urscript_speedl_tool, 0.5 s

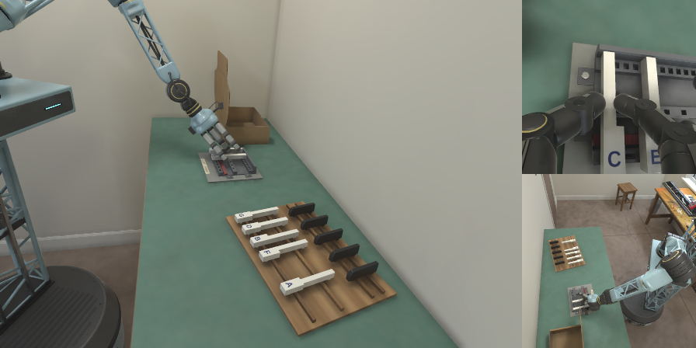R -93 507 1153, 66 75 3, 27 -20 -94, 7, tips 0 -16 175, 30 95 176, 0 15 178, -30 95 176. Base. Camera 555, 5 47 88, 100 -10 0

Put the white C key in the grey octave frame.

speedl(in_tool([0.001, 0.000, -0.003, 0.00, 0.00, 0.00]), a=5)
rq_move(255)
set_thumb([0.000, -0.016, 0.007])
set_index([0.000, -0.002, 0.001])
set_middle([0.000, 0.027, 0.016])
set_ring([0.000, 0.000, 0.000])
set_base([0.000, 0.000, 0.000])
